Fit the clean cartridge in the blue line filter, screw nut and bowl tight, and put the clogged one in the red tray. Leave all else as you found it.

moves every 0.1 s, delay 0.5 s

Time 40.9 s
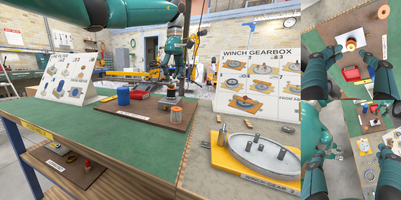C518 R565434253450578538560499580126t500425646i512574647m488574647e605452192 L524514377500600500424500435040t500529645i512472647m488472646e461468338 E546517

L500513501t500497500i500503500m500503500
L500515501t500496499i500504499m500503500
L500515500t500491498i500507499m500507499
L500511500t500499500i500501500m500501500
L500507500t500494499i500505499m500504499
Lt500503502i500505501m500505501
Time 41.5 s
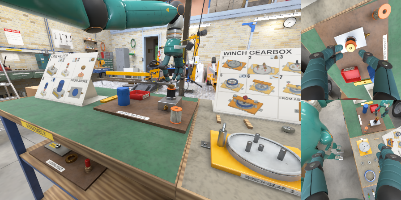C518 R565434253450578538560499580126t500425646i512574647m488574647e605452192 L524515377500600500424500435038t500528645i512473647m488473646e460469338 E546517

Lt500501501i500501501m500502501
Lt500493498i500504499m500504499
Lt500480493i500513495m500512495
Lt500476490i500517493m500516494
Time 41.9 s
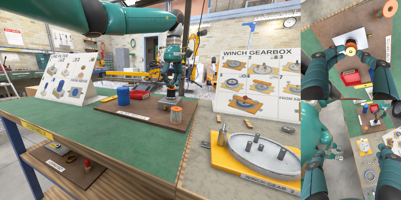C518 R565434253450578538560499580126t500425646i512574647m488574647e605452192 L523522377500600500424500435025t500521644i512479646m488478646e460471338 E546517

L500500500
Li500517494
L501501501
L501502501t500482492i500515495m500512496
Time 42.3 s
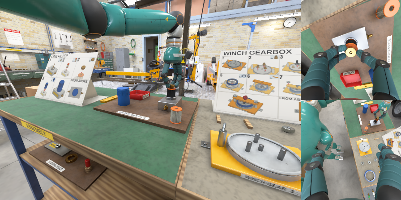C518 R565434253450578538560499580126t500425646i512574647m488574647e605452192 L523523377500600500424500435023t500521645i512482646m488481646e459472338 E546517

L500503501500498500500t500479491i500516494m500513496
L500503501500488500500
L500503501500476500500m500513495
L501503501499470501500
L501503501499471501500
L500503501500482500500
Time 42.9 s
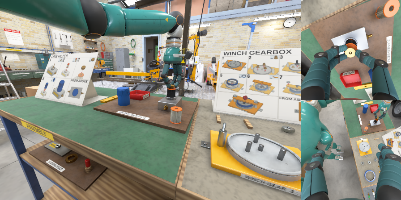C517 R564434253450578538560499580126t500425646i512574647m488574647e605452192 L523523377500600500424500435017t500518644i512484646m488485645e459472338 E546517

hold
L500503501500498500500
hold
hold
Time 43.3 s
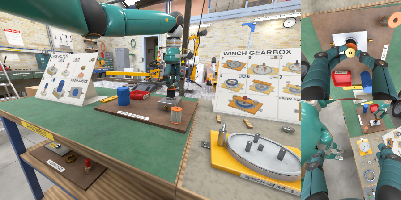C517 R564434253450578538560499580126t500425646i512574647m488574647e605452192 L523523377500600500446500416017t500518644i512484646m488485645e460472338 E546517

L500502501500475500500
L500501501500451500500
L500501501499441500500
L500500501499439501500
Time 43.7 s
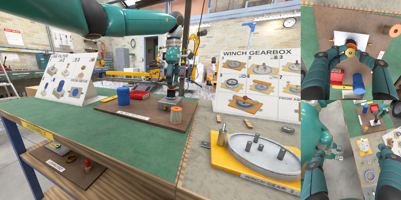C517 R565434253450578538560499580126t500425646i512574647m488574647e605452192 L523523377500600500459500409017t500518644i512484646m488485645e460472338 E546517

L500500501500438501500
L499500501500439500500
L499500501500440500500
L499500501500440500500
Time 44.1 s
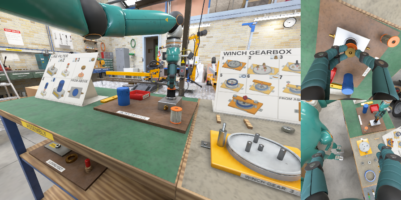C517 R565434253450578538560499580126t500425646i512574647m488574647e605452192 L523523377500600500493500400017t500518644i512484646m488485645e459472338 E546517

L499500501500439500500
L498500501499439500500
L498500501499439500500
L498501500500440500500
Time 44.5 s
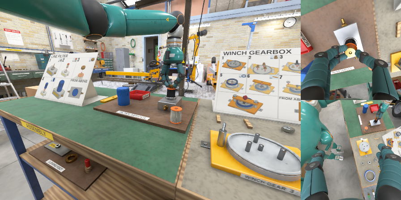C517 R565434253450578538560499580126t500425646i512574647m488574647e605452192 L524523377500600500573500432017t500518645i512484646m488485645e460473338 E546517

L498500500500440500500
L498500500499439500500
L499500500499439501500e503506499
L499500499499440501500
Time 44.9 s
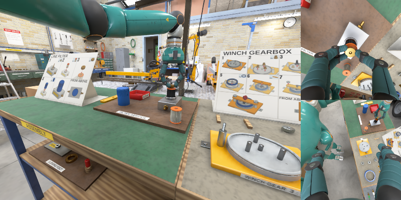C518 R565434253450578538560499580126t500425646i512574647m488574647e605452192 L524523377500600500599500514017t500518645i512484646m488485645e460473338 E546517

L499500499499440500500
L499500499500440500500
L499501499500440500500
L500501499499439500500
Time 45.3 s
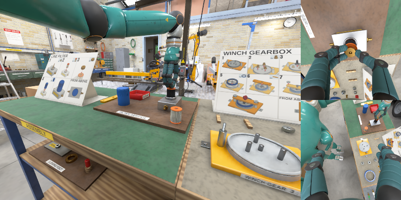C518 R565434253450578538560499580126t500425646i512574647m488574647e605452192 L524523377501600500551499586017t500518645i512484646m488485645e460474338 E546517

L500500499499439500500
L500500499499440500500
L500500499500440500500
L500500499500444500500t500484493i500512496m500510497
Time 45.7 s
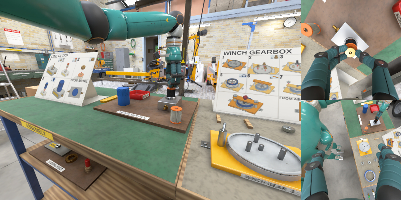C518 R564434253450578538560499580126t500425646i512574647m488574647e605452192 L523522377500600500466500594017t500518645i512484646m488485645e460475338 E546517

L501500499500464500500t500494498i500504499m500503499
L501501500500486500500t500501500i500499500m500499500
Lt500502500i500498500m500498500
L500501500500504500500t500503500i500497500m500497500
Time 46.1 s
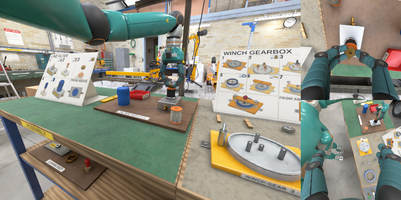C518 R565434253450578538560499580126t500425646i512574647m488574647e605452192 L523522377500600500405500532017t500518645i512484646m488485645e461476338 E546517

L500500500500525500500
L500499500500548500500
L500499500500559500500
L500500500500560500500i500499500
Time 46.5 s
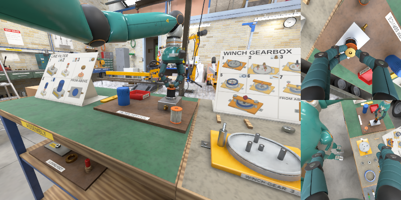C518 R564434253450578538560499580126t500425646i512574647m488574647e605452192 L523522377500600500402500479018t500519645i512483646m488484646e461477338 E546517

L500500500500560500500i500498500m500498500
L500500500500560500500
L500500500500560500500t500501500
L500500500500561500500
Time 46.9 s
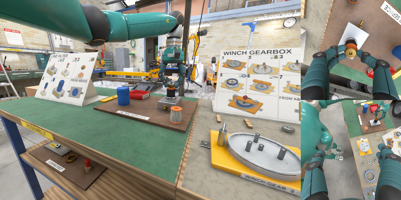C518 R565434253450578538560499580126t500425646i512574647m488574647e605452192 L523522377500600500401500514024t500522645i512480646m488481646e461476338 E546517

L500500500501561500500
L500500500501560499500m500499500
L500500500500560500500i500499500m500499501
L500500500500561500500
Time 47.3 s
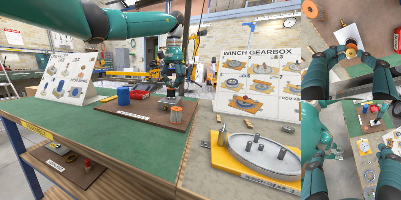C518 R565434253450578538560499580126t500425646i512574647m488574647e605452192 L523522377500600500449500586026t500522645i512479646m488480646e460475338 E546517

L500500500500561500500m500499501
L500500501500560500500
L500500500501560500500
L500500500501560500500
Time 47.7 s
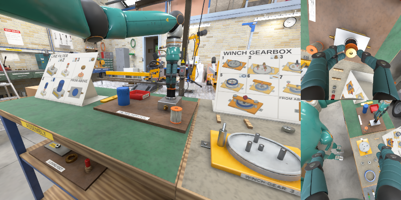C518 R565434253450578538560499580126t500425646i512574647m488574647e605452192 L523522377500600500534500594027t500523645i512478646m488479646e460474338 E546517

L500500500500561500500
L501499500500561500500
L500500500500560500500
L500500500500560500500
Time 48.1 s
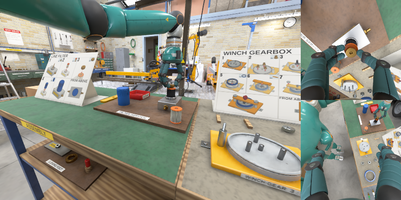C518 R564434253450578538560499580126t500425646i512574647m488574647e605452192 L523522377500600500595500532029t500523645i512478646m488478647e460473338 E546517

L500500500500561500500
L500500500500561500500
L500500500500560500500
L500500500500560500500
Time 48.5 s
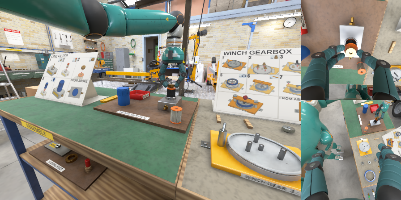C518 R564434253450578538560499580126t500425646i512574647m488574647e605452192 L523522377500600500590500456029t500523645i512478646m488477647e460472338 E546517

L500500500500561500500
L500500500500557500500t500497501i500503501m500504500
L500500500500536500500t500490501i500510501m500510500
Lt500495499i500504499m500505499
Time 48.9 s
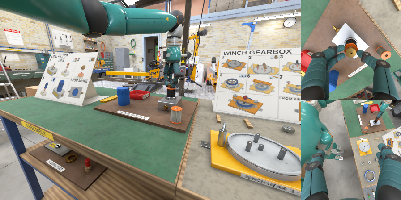C518 R565434253450578538560499580126t500425646i512574647m488574647e605452192 L523522377500600500511500401029t500523645i512478646m488477647e460471338 E546517

Lt500487494i500510496m500510496
Lt500480489i500513493m500514493
Lt500479490i500515494m500516494
Lt500478490m500516494
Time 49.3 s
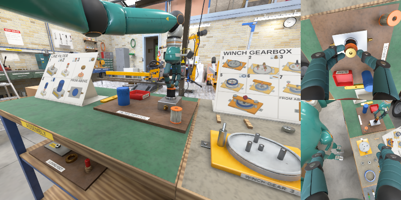C518 R565434253450578538560499580126t500425646i512574647m488574647e605452192 L523522377500600500431500428028t500523645i512478646m488478647e460471338 E546517

L500499501500496499500i500514495
L500499501500475499500
L500499501500453500500
L501499501500441500500
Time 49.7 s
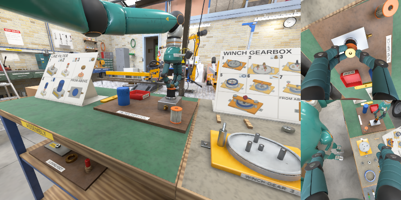C517 R565434253450578538560499580126t500425646i512574647m488574647e605452192 L523523377499600500423499436018t500519645i512483646m488484646e460471338 E546517

L500499501500439500500e502505500
L500499501500439500500
L500500501500438500500
L499499501500439500500
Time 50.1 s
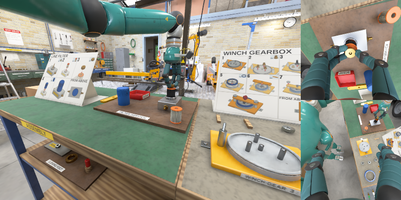C517 R564434253450578538560499580126t500425646i512574647m488574647e605452192 L523523377500600500433500426017t500518644i512484645m488484646e459471338 E546517

L499499501500439500500
L499499501499439500500
L499499501499439500500
L499500500500440500500
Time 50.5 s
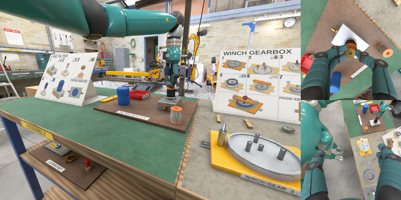C518 R565434253450578538560499580126t500425646i512574647m488574647e605452192 L524523377500600500525500403017t500518644i512484645m488484646e460473338 E546517

L499500500500440500500
L498499500500440500500
L498499500499439500500
L499499499499439500500
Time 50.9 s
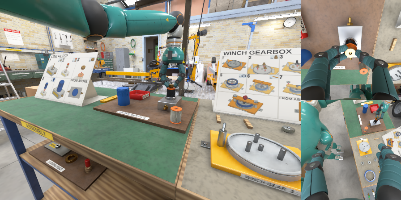C518 R565434253450578538560499580126t500425646i512574647m488574647e605452192 L524523377500600500591500459017t500518644i512484645m488484646e460473338 E546517

L499500499500440500500
L499500499500440500500
L499499499499439500500
L500499499499439500500
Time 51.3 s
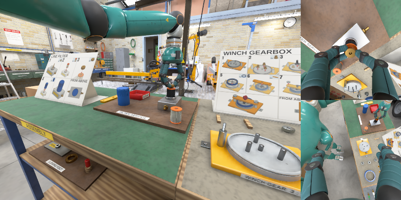C518 R565434253450578538560499580126t500425646i512574647m488574647e605452192 L523523377500600500589500545017t500518644i512484645m488484646e460474338 E546517

L500499499500440500500
L500499498500440500500
L500499499500440500500
L501500499499440500500e502506500
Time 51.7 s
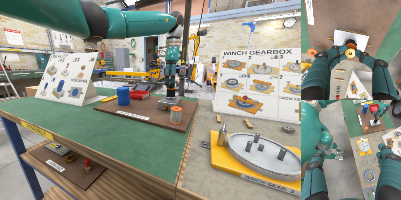C518 R564434253450578538560499580126t500425646i512574647m488574647e605452192 L523523377500600500521500598017t500518644i512484645m488484646e460474338 E546517

L501500499499439500500
L501499499500439500500
L501499499500444500500t500484493i500510496m500513495
L501500500500464500500t500494498i500504499m500504499
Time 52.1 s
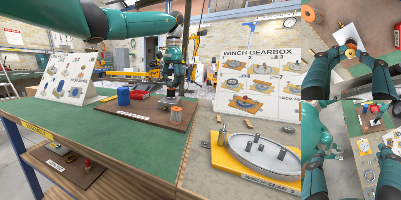C518 R565434253450578538560499580126t500425646i512574647m488574647e605452192 L523523377500600500437500578017t500518644i512484645m488484646e460475338 E546517

L501500500500486500500t500501500i500499500m500499500
Lt500502500i500498500m500498500
L500500500500504500500t500502500i500497500m500497500
L500500500500525500500
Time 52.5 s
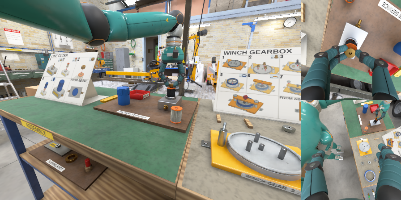C517 R564434251450578538560499580126t500425646i512574647m488574647e605452191 L523522376500600500400500500017t500518644i512484645m488484646e460477337 E546517

L500500500500548500500i500498500
L500499500500558500500t500500499
L500500500500560500500
L500500500500561500500
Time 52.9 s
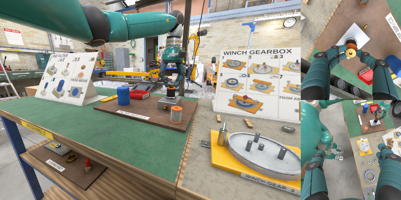C517 R564434251450578538560499580126t500425646i512574647m488574647e605452191 L523522376500600500402500479021t500520645i512483646m488483646e461477337 E546517

L500500500501561500500
L500500500501560500500
L500500500500560500500
L500499500500561500500
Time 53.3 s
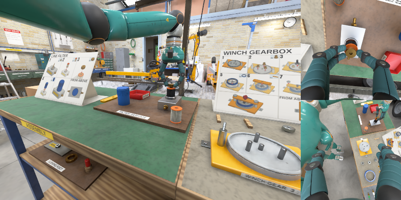C517 R564434251450578538560499580126t500425646i512574647m488574647e605452191 L523522376500600500411500545024t500522645i512481646m488481646e460476337 E546517

L501499500500561500500t500499500
L501500500500560500500
L500500500500560500500
L499500500500560500500
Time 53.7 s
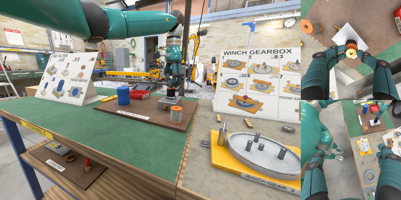C517 R564434251450578538560499580126t500425646i512574647m488574647e605452191 L523522376500600500479500598025t500522644i512480646m488481646e460475337 E546517

L500500500500561500500
L500500500501561500500
L500500500501560499500
L500499500500560500500
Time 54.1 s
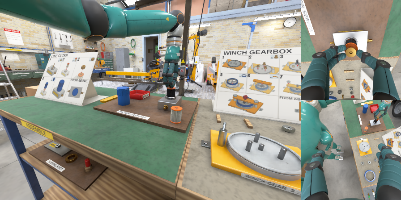C517 R564434251450578538560499580126t500425646i512574647m488574647e605452191 L523522376500600500563500577024t500522644i512480646m488481646e460473337 E546517

L500500500500561500500
L500500500500561500500
L500500500500560500500i500499500m500498500
L500500500500560500500t500501500i500498500
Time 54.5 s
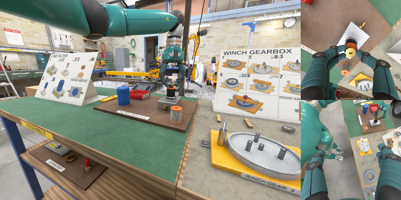C517 R564434251450578538560499580126t500425646i512574647m488574647e605452191 L523522376500600500600500499024t500522644i512480646m488481646e460473337 E546517

L500500500500561500500
L500500500500561500500t500501501
L500500500500560500500t500501501i500499501
L500500500500560500500m500499501
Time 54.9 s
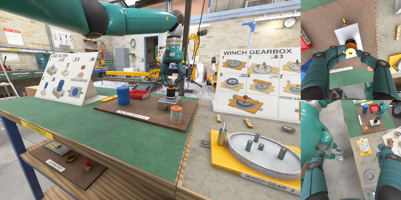C517 R564434251450578538560499580126t500425646i512574647m488574647e605452191 L523522376500600500562500422024t500522644i512480646m488480646e459472337 E546517

L500499501500556499500t500497501i500502501m500503501
L500499501500536499500t500490500i500510500m500509500
Lt500494499i500505499m500505499
L500500500t500487494i500509496m500509496
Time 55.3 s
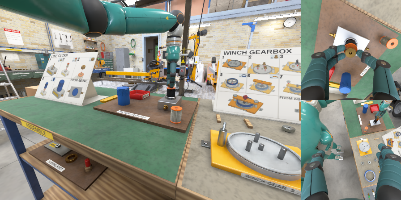C517 R564434251450578538560499580126t500425646i512574647m488574647e605452191 L523522376500600500489500401027t500522645i512479646m488479646e460471337 E546517

Lt500480490i500513494m500513494
Lt500479490i500514494m500515494
L500499501501500500500t500478490i500515495m500516494
hold
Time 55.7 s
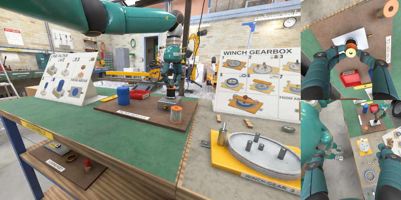C517 R564434251450578538560499580126t500425646i512574647m488574647e605452191 L523522376500600499423500436020t500520646i512483647m488483647e459471337 E546517

hold
L501499501500475500500
L501500501500450500500
L501500501500440500500
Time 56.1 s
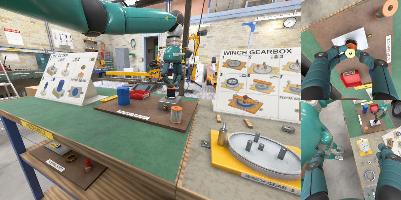C517 R564434251450578538560499580126t500425646i512574647m488574647e605452191 L523522376500600500423500436017t500518645i512484645m488484645e459471337 E546517

L500500501500439500500
L500500502499438500500
L500500502499438500500e502504499
L500500502500439500500
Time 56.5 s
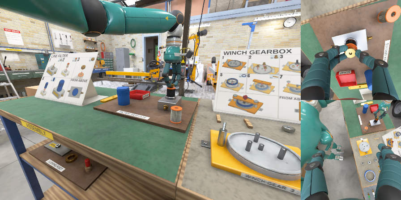C517 R564434251450578538560499580126t500425646i512574647m488574647e605452191 L523522376500600500440500420017t500518645i512485646m488484646e459471337 E546517

L499500501500439500500
L499500501500439500500
L499500501500439500500
L499500501500440500500
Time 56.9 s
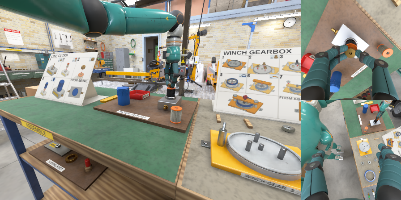C517 R564434251450578538560499580126t500425646i512574647m488574647e605452191 L523522376500600500525500403016t500518645i512485646m488484646e460471337 E546517

L499500501499440500500
L498500500499439500500
L498500500500439500500
L498500500500439500500
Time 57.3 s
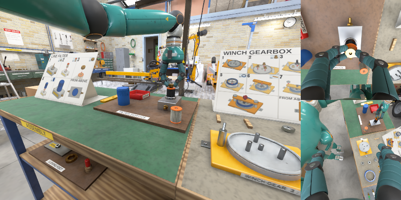C517 R564434251450578538560499580126t500425646i512574647m488574647e605452191 L523522376500600500591500459016t500518645i512485646m488484646e460472337 E546517

L499500500499440500500
L499500500499440500500
L499500499500440500500e501505500
L499500499500439500500
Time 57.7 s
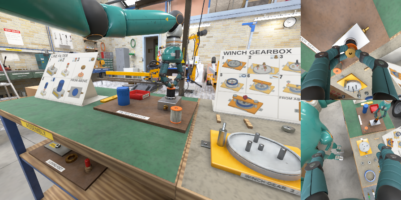C517 R564434251450578538560499580126t500425646i512574647m488574647e605452191 L523522376500600500589500545016t500518645i512485646m488484646e460473337 E546517

L499500499499439500500
L500500499499440500500
L500500499500440500500
L500500499500439500500
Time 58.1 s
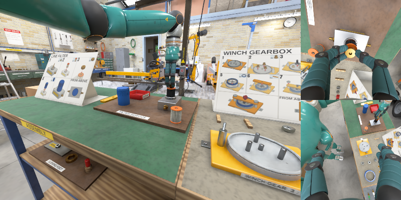C517 R564434251450578538560499580126t500425646i512574647m488574647e605452191 L523522376500600500521500598016t500518645i512485646m488484646e460473337 E546517

L500500499499439500500
L501500500499440500500
L501500500500444500500t500484494i500511496m500512496
L500500500500464500500t500494498i500504499m500504499
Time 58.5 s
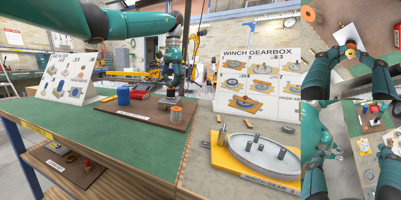C518 R565434253450578538560499580126t500425646i512574647m488574647e605452192 L523522377500600500446500584016t500518645i512485646m488484646e460475338 E546517

L500500500500486500500t500501500i500499500m500499500
Lt500502500i500498500m500498500
L500500500500504500500t500503500i500497500m500497500
L500500500500525500500
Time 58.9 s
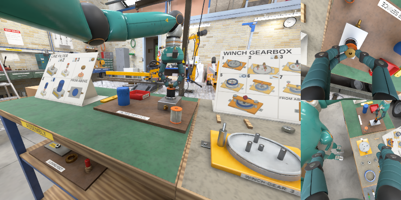C518 R564434253450578538560499580126t500425646i512574647m488574647e605452192 L523522377500600500400500501016t500518645i512485646m488484646e460476338 E546517

L500500500500548500500m500498500
L500500500500559500500
L500500500501560500500i500498500m500498500
L500499501501560500500t500501500i500497500
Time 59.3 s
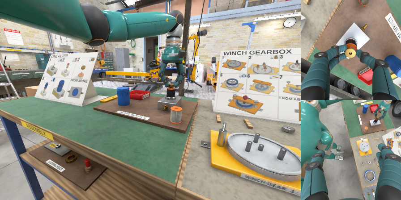C518 R565434253450578538560499580126t500425646i512574647m488574647e605452192 L523522377500600500402500479021t500520645i512483646m488482646e460477338 E546517

L500500500500561500500
L500500500500561500500
L500500500500560500500t500501500m500499500
L501499500500560500500
